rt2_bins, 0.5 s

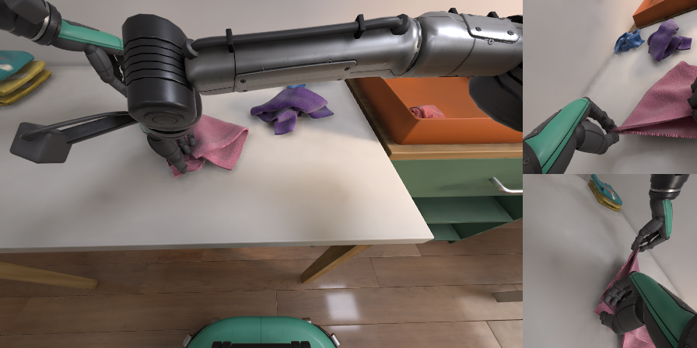R 473 158 817, 1 -1 -100, 77 64 0, 17, tips 15 30 124, 21 62 126, 4 62 125, -13 63 122, -28 64 110. L 622 272 870, 0 -2 -100, -85 52 -1, 0, tips 17 -38 125, 21 -53 126, 8 -52 127, -13 -48 122, -27 -49 109. Base. Head 0 32. Camera 244 0 1088, 60 0 -80, 0 -100 0

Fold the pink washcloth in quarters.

0 129 129 128 128 128 128 255 128 133 128 128 122 128 128 122 128 129 122 128 127 122 128 128 128 128 128 128 128 255 128 128 128 128 128 128 128 128 128 128 128 128 128 128 128 128 128 128 128 128
